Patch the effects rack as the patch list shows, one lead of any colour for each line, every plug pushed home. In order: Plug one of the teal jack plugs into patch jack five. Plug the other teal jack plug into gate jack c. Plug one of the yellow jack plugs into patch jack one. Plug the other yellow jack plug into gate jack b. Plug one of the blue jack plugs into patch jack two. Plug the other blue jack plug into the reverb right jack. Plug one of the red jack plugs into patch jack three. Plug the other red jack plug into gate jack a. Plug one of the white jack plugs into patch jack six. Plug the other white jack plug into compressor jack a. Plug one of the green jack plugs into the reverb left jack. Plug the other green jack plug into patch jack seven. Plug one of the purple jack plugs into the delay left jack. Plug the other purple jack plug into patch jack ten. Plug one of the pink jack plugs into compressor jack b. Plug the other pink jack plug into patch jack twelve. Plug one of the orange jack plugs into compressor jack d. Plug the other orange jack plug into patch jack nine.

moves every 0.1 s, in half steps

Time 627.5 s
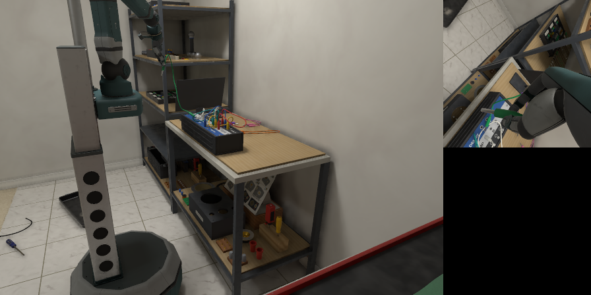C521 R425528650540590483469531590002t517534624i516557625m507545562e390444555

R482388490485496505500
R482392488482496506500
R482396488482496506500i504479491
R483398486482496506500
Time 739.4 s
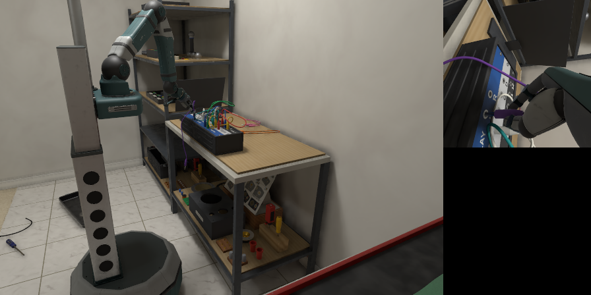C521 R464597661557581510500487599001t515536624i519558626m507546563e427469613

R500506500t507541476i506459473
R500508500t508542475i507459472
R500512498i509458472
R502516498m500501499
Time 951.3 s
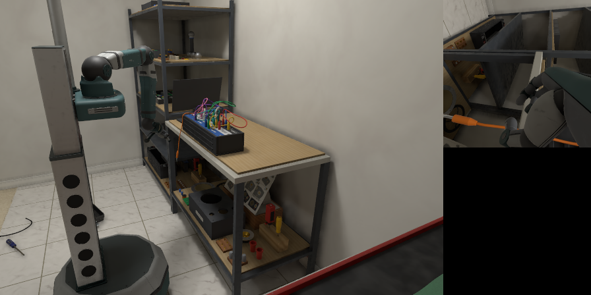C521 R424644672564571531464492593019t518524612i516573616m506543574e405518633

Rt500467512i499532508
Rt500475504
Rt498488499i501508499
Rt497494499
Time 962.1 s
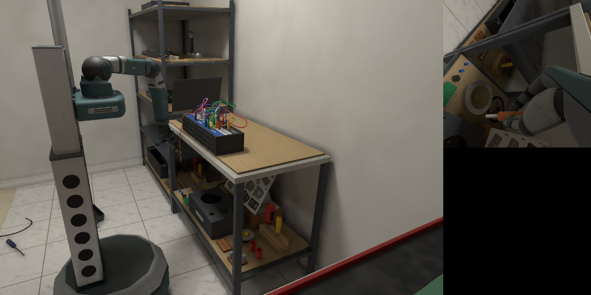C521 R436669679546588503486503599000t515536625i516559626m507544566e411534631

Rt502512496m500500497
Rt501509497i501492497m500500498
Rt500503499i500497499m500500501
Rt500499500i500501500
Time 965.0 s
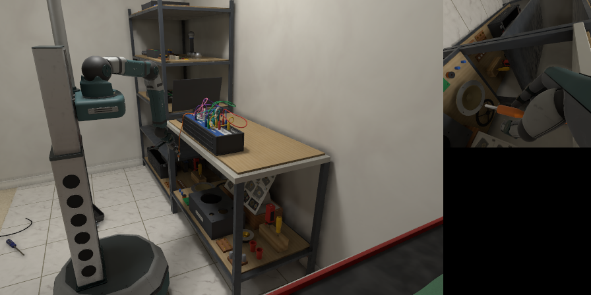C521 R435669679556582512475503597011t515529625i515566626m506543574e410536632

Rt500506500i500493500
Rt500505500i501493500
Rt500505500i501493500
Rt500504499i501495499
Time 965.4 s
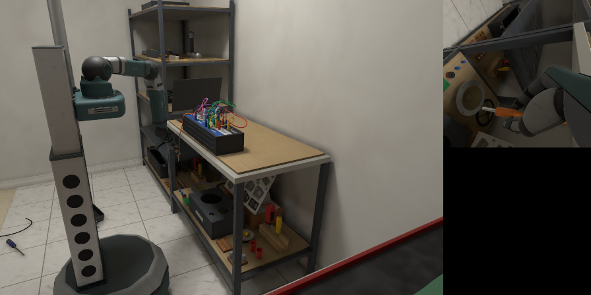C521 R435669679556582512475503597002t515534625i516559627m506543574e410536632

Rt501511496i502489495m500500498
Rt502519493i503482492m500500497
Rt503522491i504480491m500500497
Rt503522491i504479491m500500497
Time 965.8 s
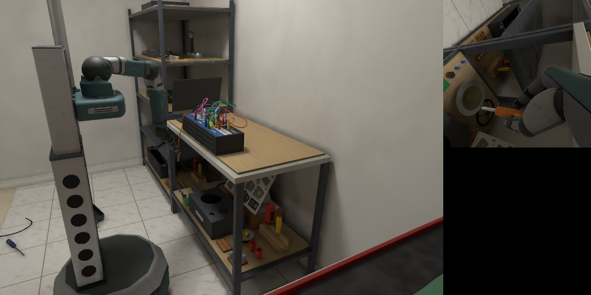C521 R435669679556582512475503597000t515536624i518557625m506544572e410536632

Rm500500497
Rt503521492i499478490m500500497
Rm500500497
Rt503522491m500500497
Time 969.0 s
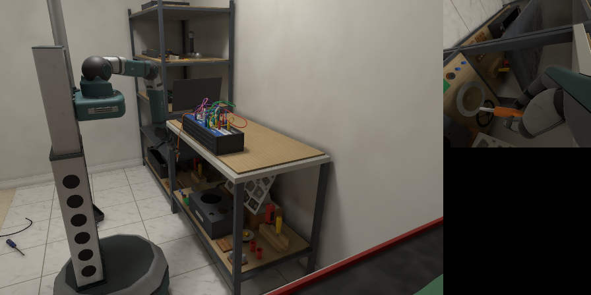C521 R434669679556582512475502597000t515535624i516556625m506544569e410536632

Rt502514495i503485494m500500497
Rt501513496i502487495
Rt501506498i501495498m500500501
Rt500497500i499506500
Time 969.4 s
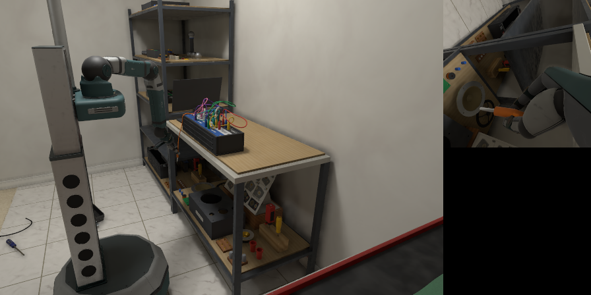C521 R434669679556582512475502597000t515535624i516556625m507544568e410536632

Rt500493500i499510500m500500502
Rt500493500i499510500m500500502
Rm500500502
Ri500502500m500500502
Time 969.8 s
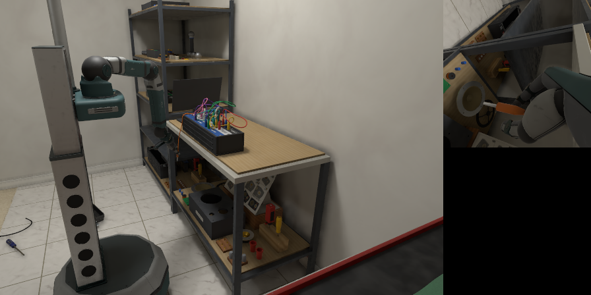C521 R434669679556582512475502597012t515528624i515566625m507544571e410536632

Rm500500502
R500500500495502503500m500500502
R502500498485506513500m500500502
R504498501482510517500
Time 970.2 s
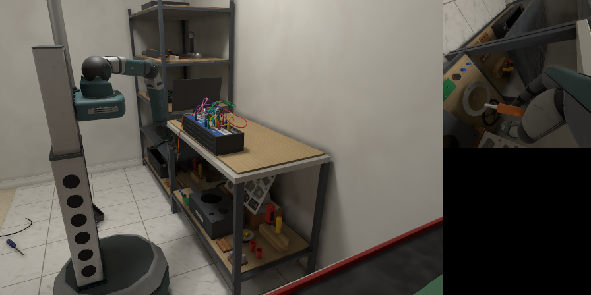C521 R435669679551586505478507597013t515527624i515566625m507544573e410535632

R502498500m500500502
hold
hold
hold
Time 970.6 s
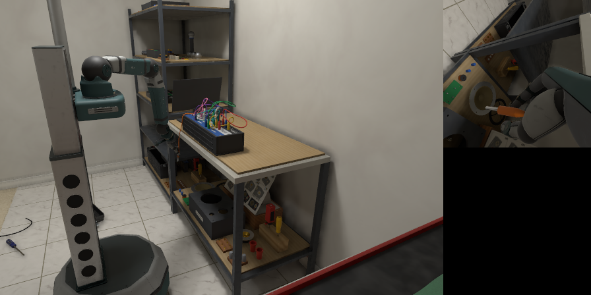C521 R435669679549587502479509597013t515527624i515566625m507544574e410533632

hold
R500498502499504504500
R497498505498506508500
hold
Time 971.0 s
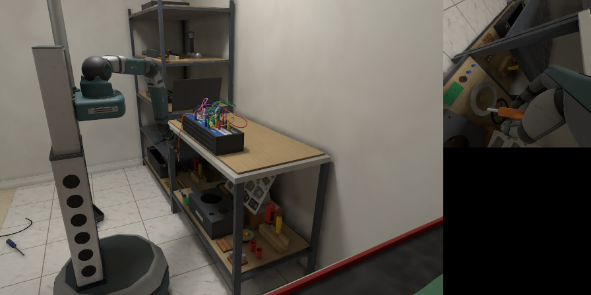C521 R434669679546589500481509598013t515527624i515566625m507544575e410533632

hold
hold
R500500498500498498500
R500500498501494494500
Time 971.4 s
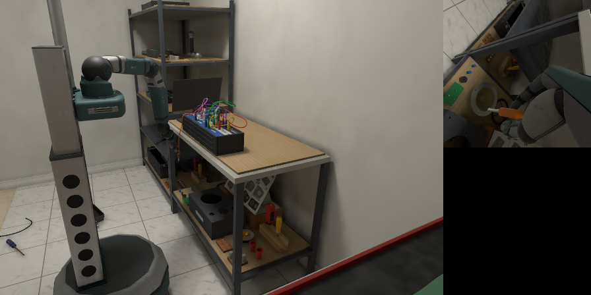C521 R434669679547588501481510598013t515527624i515566625m507544575e410533632

hold
R500500500
hold
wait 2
R500500500500498498500
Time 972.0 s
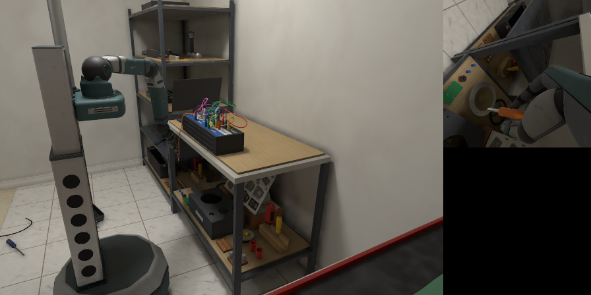C521 R434669679548587502479509597013t515527624i515566625m507544575e410533632

R500500500501496496500
R500500500501496496500
hold
hold
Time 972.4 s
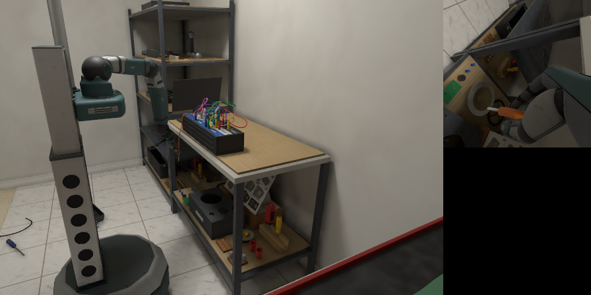C521 R434669680550586503477509597013t515527624i515566625m507544575e410533632

hold
Rt500503500i500496500
hold
Ri500496500
Rt500503500i500496500
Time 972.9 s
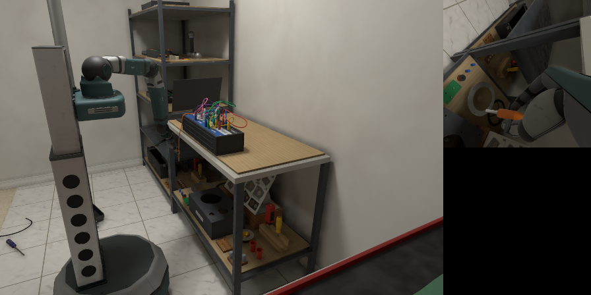C521 R434669680550586503477509597008t515530624i515562625m507544575e410533632

Ri500496500
Rt500503500i500496500
Rt500503500i501495500
Ri501495500
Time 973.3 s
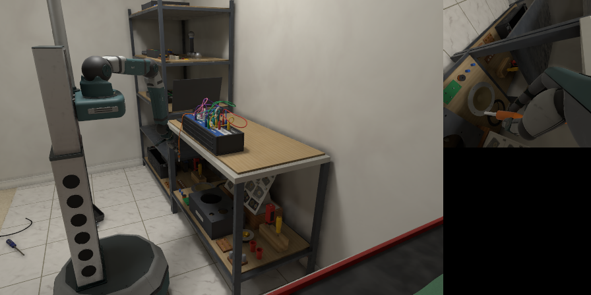C521 R434669680550586503477509597004t515532624i516559626m507544575e410533632

Rt500504499i501495498m500500499
Rt501510497i502490496m500500497
Rt502516494i503485493
Rt502516494m500500497
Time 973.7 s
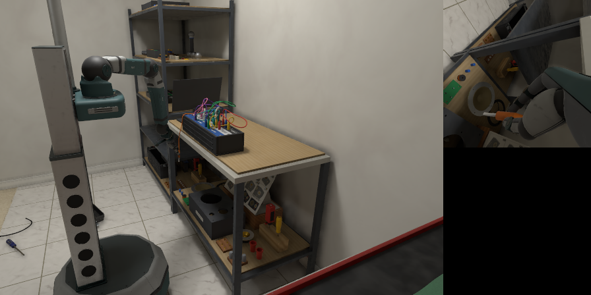C521 R434669680550586503477509597001t515534624i517556625m507544572e410533632

Rt502517495i502484494m500500497
Rt502517495m500500497
Rt503517494m500500497
Rt503517494i502483493m500500497
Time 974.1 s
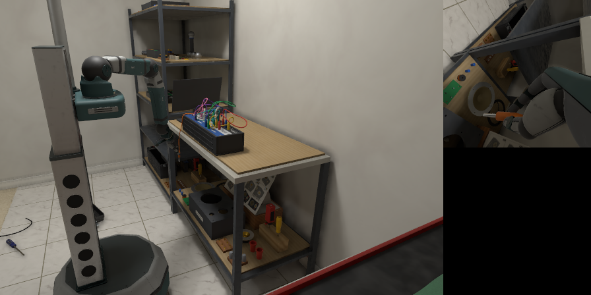C521 R434669680550586503477509597001t515535624i517556625m507544569e410533632

Rt503518493m500500497
Rt502512496i502488495m500500499
Rt501503499i501497499m500500501
Rt500498500i500502500m500500502
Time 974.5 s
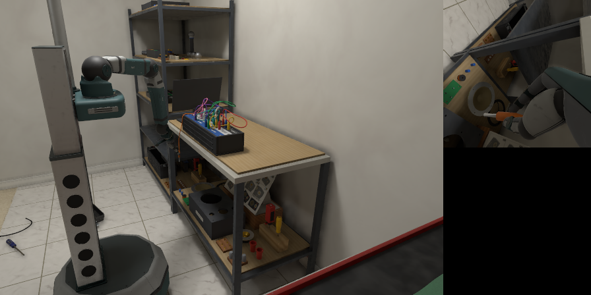C521 R434669680550586503477509597001t515534624i516557625m507544567e410533632

Rt500497500i500504500
Rt500494500i500507500m500500501
Rt500494500i499508500m500500502
Rt500497500i499505500
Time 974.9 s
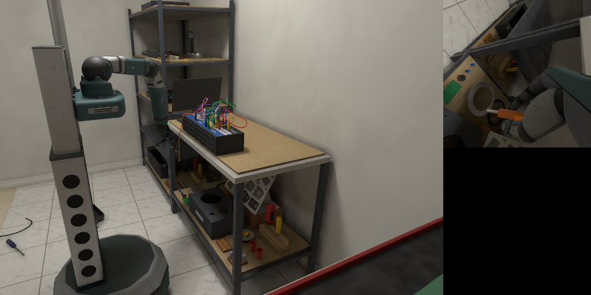C521 R434669680550586503477509597012t515528624i516564625m507544569e410533632

Rm499500502
R500502498500498498500m499500502
R500502498503496495500m500500502
R500502498504494493500m500500502
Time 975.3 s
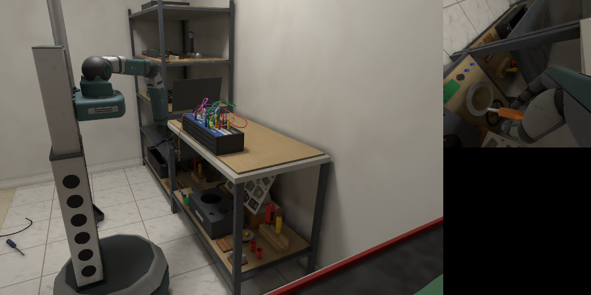C521 R434669679552586505476509597012t515528624i515565625m506544571e410534632

Rm500500502
Rm500500502
hold
Rm500500501
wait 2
R503502503500498498500
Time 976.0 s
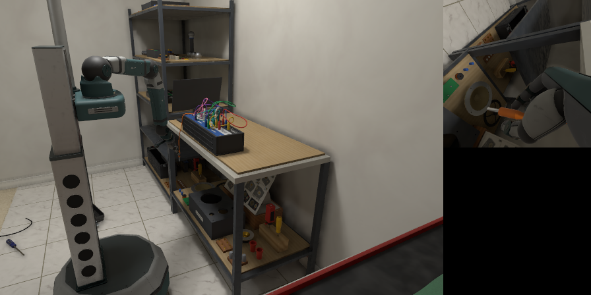C521 R435670679553584506475509596012t515528624i515565625m506544574e410534632

R507502506
R505502505500498498500
hold
R500500500
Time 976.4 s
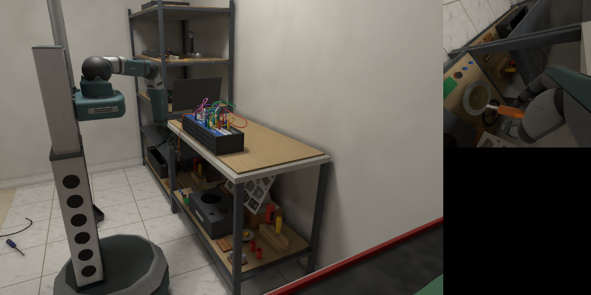C521 R435670680554584507474509596012t515528624i515565625m506544574e410535632

hold
hold
Rt501501500i500498500
R498500498t501507499i501492498m500500498
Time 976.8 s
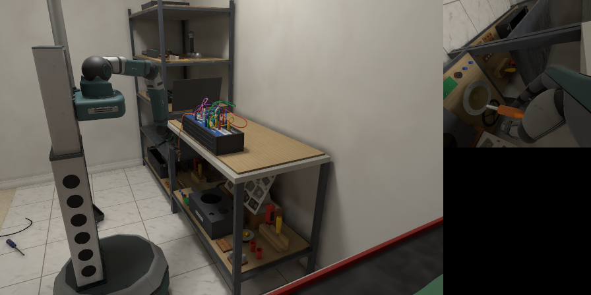C521 R435670680554584507474509596011t515528624i515565625m506544574e410535632

Rt500503500i500496500m500500501
Rt500503501i500497501m500500501
Rt500501501i500499501
Rt500502500i500496500
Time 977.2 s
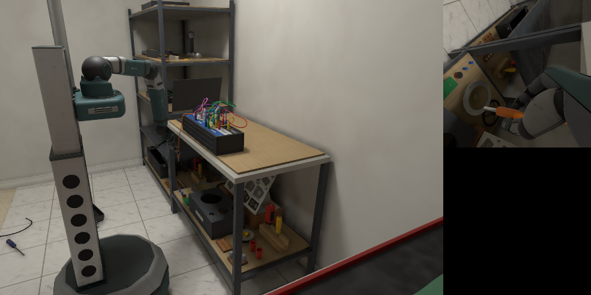C521 R435670680554584507474509596005t515532624i516560626m506544574e410535632

Rt500505500i501494500
hold
Rt500503499i500497499
Rt501510497i502489496m500500497
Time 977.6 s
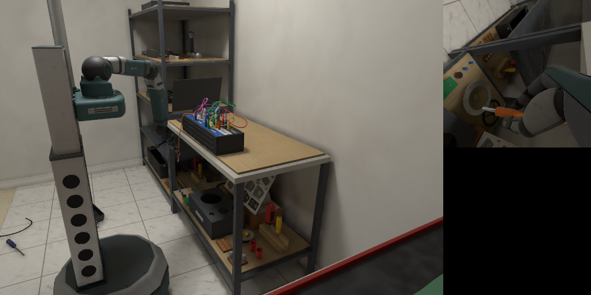C521 R435670680554584507474509596002t515534625i516557626m506544574e410535632

Rt501516495i502484494
Rm500500497
Rt501516495i502485494m500500497
Ri503484494m500500497
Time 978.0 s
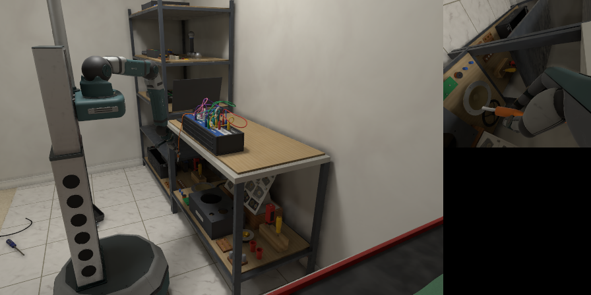C521 R435670680554584507474509596000t515535624i516556625m506544570e410535632

Rt502516495m500500497
Rm500500497
R498496500t502517494i503483493m500500497
R486482497500496498500t502518494i503482493m500500497
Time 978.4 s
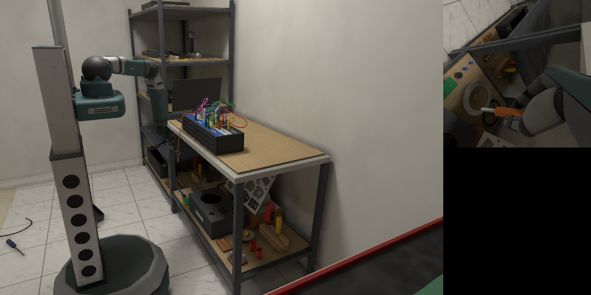C521 R435669680554584507473509596000t515536624i517556626m506544567e410535632

R470466496502494498500m500500497
R462450496504492499500t502518493i502481492m500500497
R462442498504492499500t503519493
R471432502502494498500t504520493i499480491m500501498
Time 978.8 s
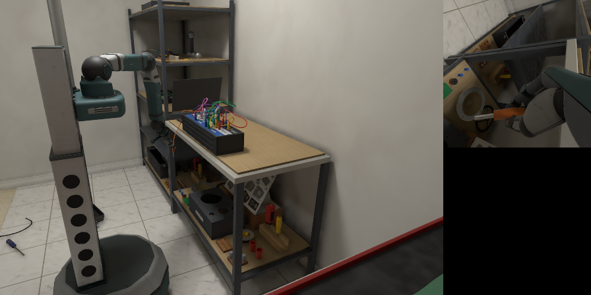C521 R427659680555583512469507595000t512537624i523554626m507544564e406526633

R477424509502494498500t505521492i498479490
R484418515505494497500t505522491i498478489
R486416517505496497500
R488412518504496499500
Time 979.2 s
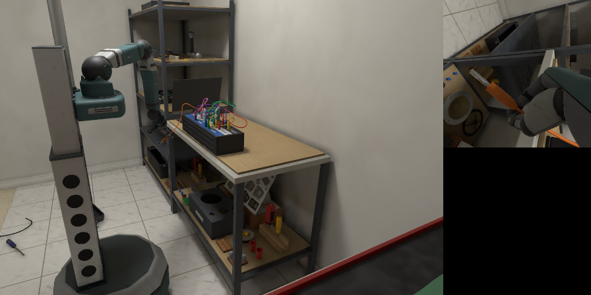C521 R424642683556581517465505594000t511542622i518548623m506545563e403511633

R490410518502496498500i503484492
R494408519503496497500t506514495i502487494
R495408521504496499500t506507498i501493497
R497406522504498499500t506505499i501496498
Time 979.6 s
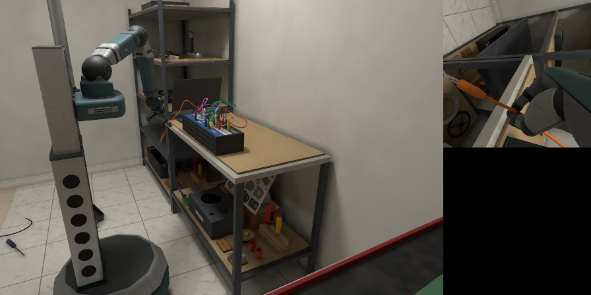C521 R423625686557580520463503593000t511542622i518548624m506545563e400495628

R499404522502498498500i500495498
R505402524
R507404524502500498500
R509404526
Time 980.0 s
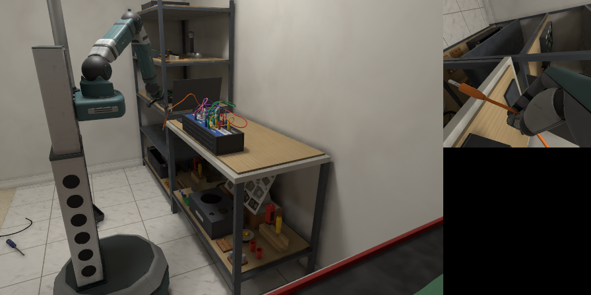C521 R423603692557579522462501592000t512541623i517549624m506545563e397480621

R509404526
R511402525t504507498
R511402525502500498500
R512404527
